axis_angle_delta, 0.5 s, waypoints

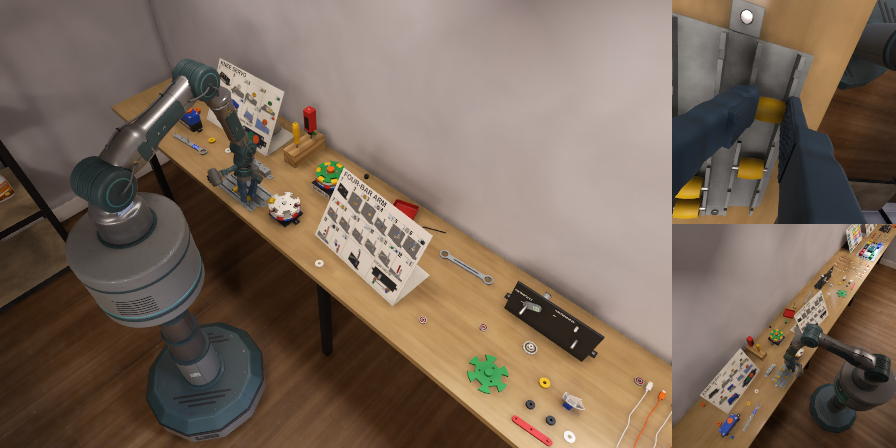R 406 -310 851, -10 14 -99, -58 79 17, 24. Base. Camera -943 -486 2235, 64 -9 -77, -16 -99 -1

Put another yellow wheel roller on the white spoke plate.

position: -0.1 -0.1 2.9; rotation: 0.39 0.91 0.10 0.1; gripper: 0.0
